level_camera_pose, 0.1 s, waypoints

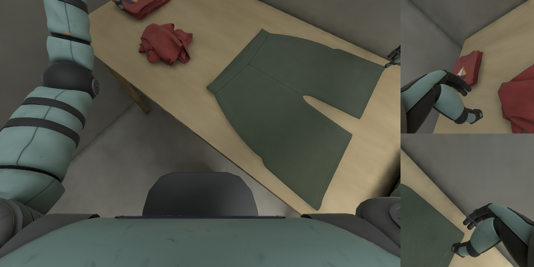R 678 368 396, -1 100 0, 62 1 78, 40, tips 13 13 105, 18 66 105, 4 66 105. L -248 270 535, 0 100 0, 9 0 -100, 40, tips 13 -13 104, 18 -65 105, 4 -66 105. Base. Head 0 56. Camera 417, 0 95 31, 100 0 0
R670592349499600500562501578040t500500500i500500500m500500500 L438568384500600500509500400040t500500500i500500500m500500500 B500500500 E500500

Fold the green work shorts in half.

R672596352499600500562500578040 L438568384500600500508500400040m500500501 E505500
